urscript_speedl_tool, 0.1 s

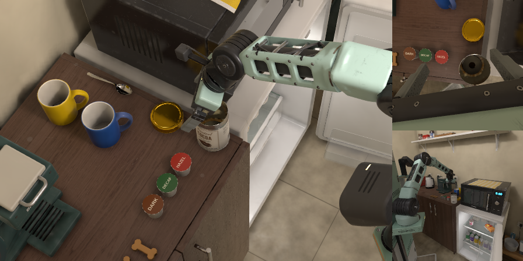R -85 1190 721, -43 90 10, 23 1 97, 110. Camera 2270, -6 87 48, 100 7 0

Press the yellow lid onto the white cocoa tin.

speedl(in_tool([0.002, 0.031, 0.025, -0.02, -0.06, 0.05]), a=5)
rq_move(0)
